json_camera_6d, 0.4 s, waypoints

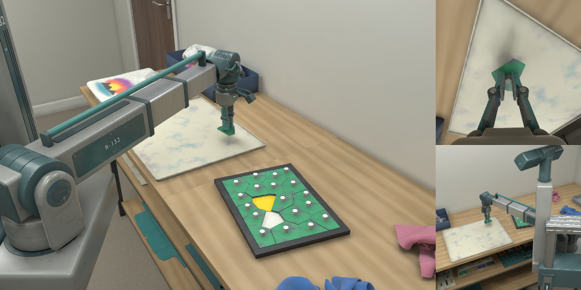R 34 -72 1469, 3 86 51, -52 45 -73, 12. Base. Camera 743, -3 -87 -50
{"arm": {"position": [0.034, -0.072, 1.469], "rotation": [0.851, 0.242, -0.467, -0.524, 0.446, -0.725], "gripper": 0.012}, "base": [0.000, 0.000, 0.000]}

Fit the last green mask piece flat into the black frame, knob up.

{"arm": {"position": [0.075, 0.012, 1.321], "rotation": [0.608, 0.383, -0.696, -0.793, 0.328, -0.513], "gripper": 0.000}, "base": [0.000, 0.000, 0.000]}
